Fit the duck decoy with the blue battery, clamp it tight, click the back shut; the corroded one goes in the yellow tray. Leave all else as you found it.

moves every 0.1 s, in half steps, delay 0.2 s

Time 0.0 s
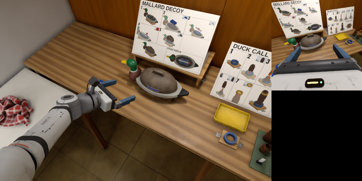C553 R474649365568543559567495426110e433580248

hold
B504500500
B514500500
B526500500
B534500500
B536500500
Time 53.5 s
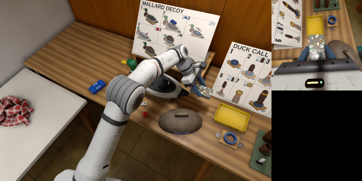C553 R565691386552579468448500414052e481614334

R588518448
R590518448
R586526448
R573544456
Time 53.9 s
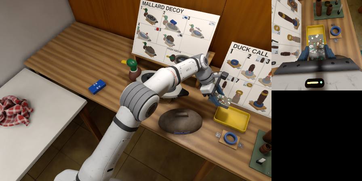C553 R585696375552579468448500414052e491618330

R556560466
R532562482
R511552494
R500530500
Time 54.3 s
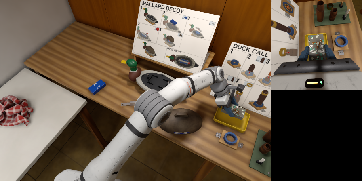C553 R599707366552579468448500414052e501626328

hold
hold
hold
R500518502
R501536504
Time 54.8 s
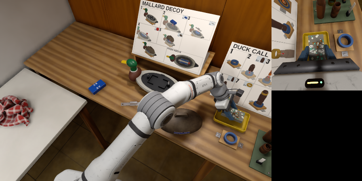C553 R600712366553579468448500414052e503630329

R501540504
R500528502500498500500
R498514500
R500506500500500500511
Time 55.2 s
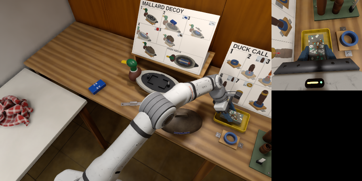C553 R600719367553579468448500414052e504633330

hold
hold
hold
hold
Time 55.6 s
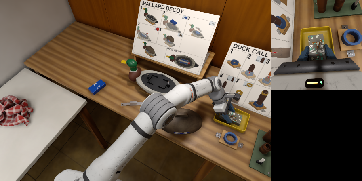C553 R600721367553579468449500414057e505634331

hold
R500468498
R498434500
R496406501
R490398503500498500511
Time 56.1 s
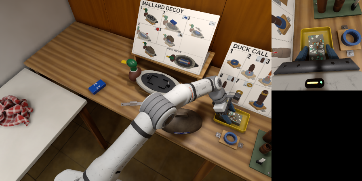C553 R600719367553579468449500414063e504633330

R473398508500494500500
R452404515500490500500
R429428526500484500500
R411454532500480500500
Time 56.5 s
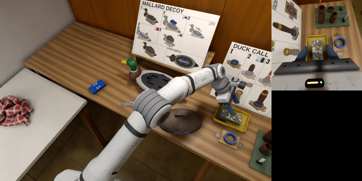C553 R597698367553579470451500413066e499623327

R400476536498478500500
R396490536498478500500
R396500536500478502500
R396500536500478502500
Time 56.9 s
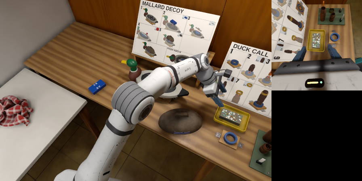C553 R579686374558579477463500407074e485608324

R394500536500478502500
R394500538500478502500
R394500538500478500500
R394500536500478500500
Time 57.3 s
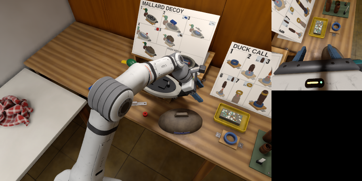C553 R556686382560579487480500402074e472599321

R394500536500478502500
R396500536500478502500
R394500536500478502500
R394500538500476502500
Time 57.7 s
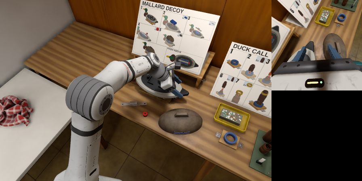C553 R533686390562579497496500400074e460594319

R394500538500476500500
R394500538500478500500
R392500537500478502500
R394500536500478502500
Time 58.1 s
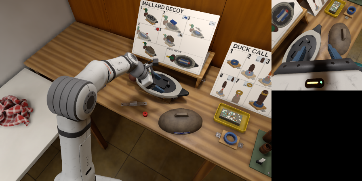C553 R510686398561579508514500401074e451591317

R394500536500476502500
R392500539500476500500
R392500539500478500500
R394500536500478502500
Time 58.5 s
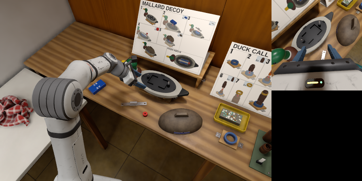C553 R487686406559579518530500405074e442590317

R394500536500476502500
R392500537500476502500
R392500537500478500500
R394502538500478500500
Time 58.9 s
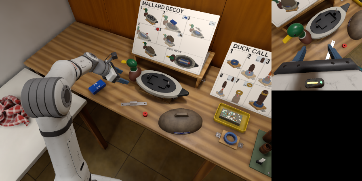C553 R464686414555579528546500411074e435590318

R394508536500476502500
R394516536500476502500
R404538533500480500500
R419564527500484500500
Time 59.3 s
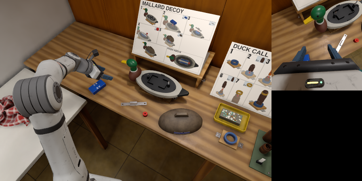C553 R440687422549579537560500420074e427593321

R444586520500488502500
R467594512500492502500
R487584506
R496562501
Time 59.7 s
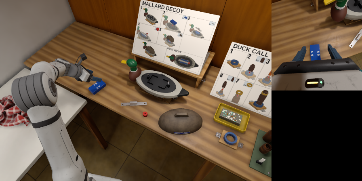C553 R423699427544579542570499428074e419599330

R500532498
hold
hold
hold
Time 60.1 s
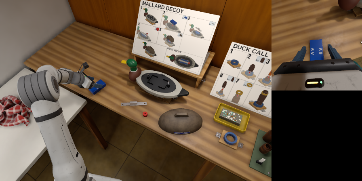C553 R421713428543579543571500429074e417605336

R496518499
R490536497
R492540497
R496532499500500500467
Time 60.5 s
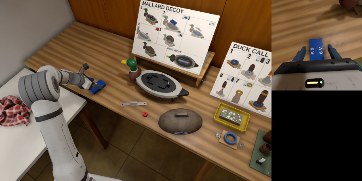C553 R420716428543579543571500429074e416605337

R500520500
R500510500
hold
hold
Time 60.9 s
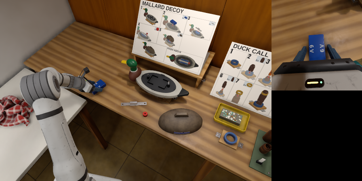C553 R420722428543579543571500429066e415609340

hold
hold
hold
R500468500
R500434500
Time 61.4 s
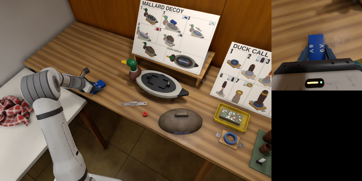C553 R420722428543579543571500429052e415609340

R500408498
R500396498
R502392500500502500500
R506392499
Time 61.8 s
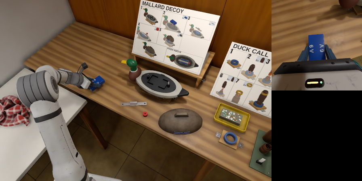C553 R420710427543579543571500429052e417603335

R520396497500508500500
R538402495500516500500
R563420491500526500500
R586440491500534498500
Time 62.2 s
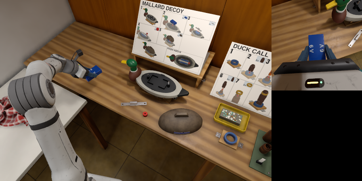C553 R422688427544580541569500427052e420596325

R600464491500538498500
R605482488502542500500
R607494486502544500500
R607498486500544498500
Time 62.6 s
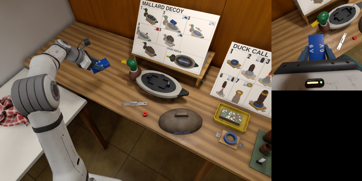C553 R438674426552580530550499414052e426594323

R607500486500544498500
R607498488500544500500
R607498486500544500500
R605498486500544498500
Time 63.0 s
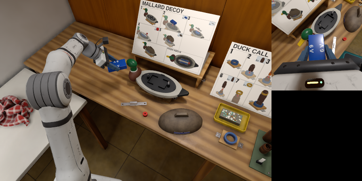C553 R462674423559580512520500402052e433596328

R605500486500544498500
R605498486500544498500
R605498486500542500500
R599504487500542500500
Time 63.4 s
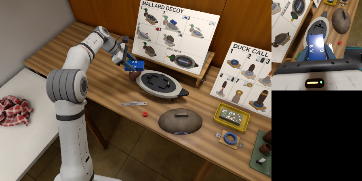C553 R485674420560580491486499401052e442602335

R589528488500538498500
R574556492500530498500
R544580494500518498500
R516590498
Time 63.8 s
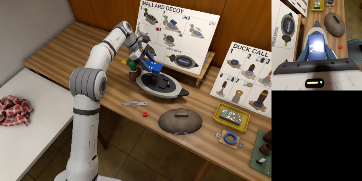C553 R506677417554580473457499410052e453611344

R500580500500502500500
R498560500
R500532498
hold
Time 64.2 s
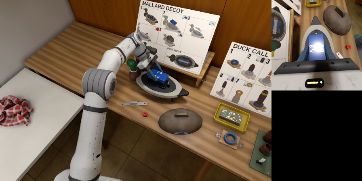C553 R512695417552579468449499414052e458619350

hold
hold
hold
R498498500
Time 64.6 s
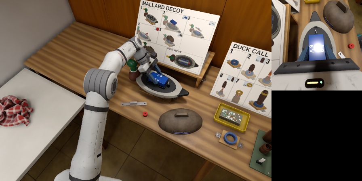C553 R512699416552580468449499414052e458620351

R498500500
R498502500
R500506500
R500508500
R500506500
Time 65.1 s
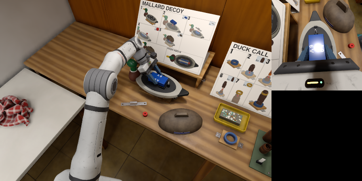C553 R512700417552579468449499414052e458620351

hold
hold
hold
R500504500
R500510500
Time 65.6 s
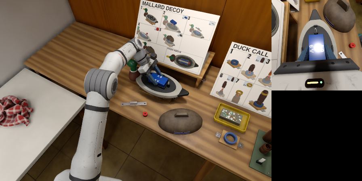C553 R512701417552579468449499414052e458621351

R500508500
R500504498500500500516
hold
hold
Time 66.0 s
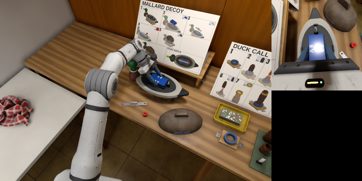C553 R512703417552580468449499414052e458622352

hold
hold
hold
hold
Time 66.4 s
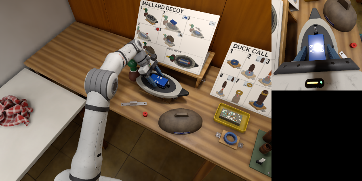C553 R512703417552580468449499414068e458622352

hold
R500468500
R496436499500498500468
R485418490500494500500
R467424478500486500500
R445458465500476502500
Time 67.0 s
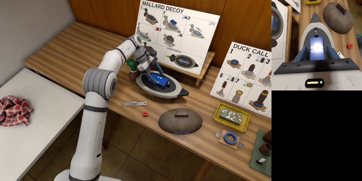C553 R511694416552579469450499414066e458619350

R427496453502468502500
R421526450500466502500
R419542450500466502500
R419548450501466504500
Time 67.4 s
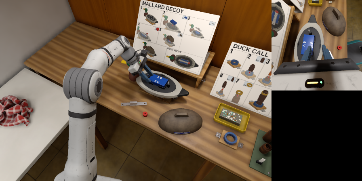C553 R499688408557580480467500405036e450605338

R421552452501468504500
R434564460500474502500
R450578470500480502500
R472574484500488502500
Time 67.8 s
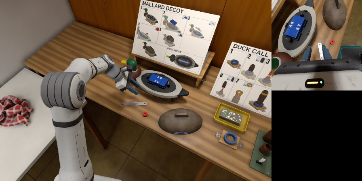C553 R482699398558581495491500400036e442596327

R489558491500494502500
R498534498
R500512500
hold
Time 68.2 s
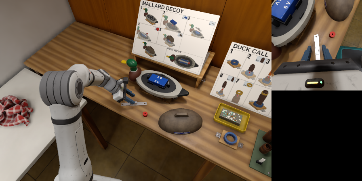C553 R476713394558581500500500400036e439597330

hold
R500516500
R500532500
R500534500
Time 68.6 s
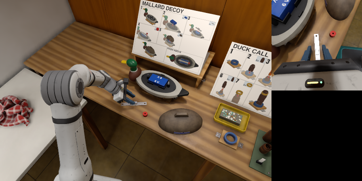C553 R476714395558582500500500400036e439598331

R500526500500500500464
R498516498
hold
R500502500
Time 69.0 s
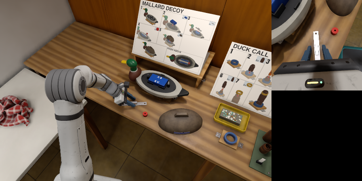C553 R476721394558582499499500400036e440601335

hold
hold
hold
hold
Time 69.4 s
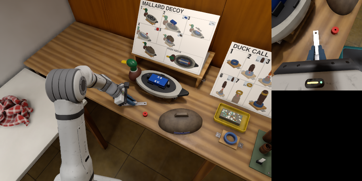C553 R476721395558582499499500400011e440601335

hold
R500466500
R500432500
R502406500
R508398503500504500500
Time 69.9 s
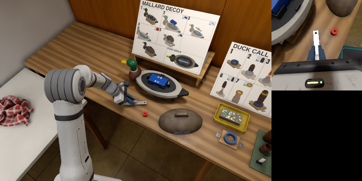C553 R476717395558582500500500400011e440600334

R524402513500512500500
R544412524500518500500
R564436540500526500500
R579458548500534500500
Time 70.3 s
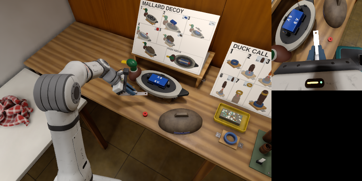C553 R480696397557582497494500400011e440593323

R586478553500536498500
R588486555500536498500
R588488555500538498500
R584492551500536498500
